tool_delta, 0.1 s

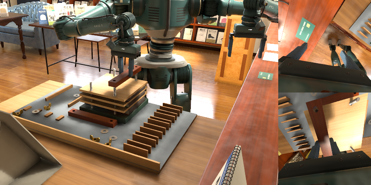R -47 415 1101, 0 100 0, -89 0 45, 33. L 440 339 1137, 0 100 0, -99 0 13, 110. Base. Camera 603, 1 42 91, 100 -2 0

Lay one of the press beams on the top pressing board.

R501499509500500500467 L500500500 B500500500
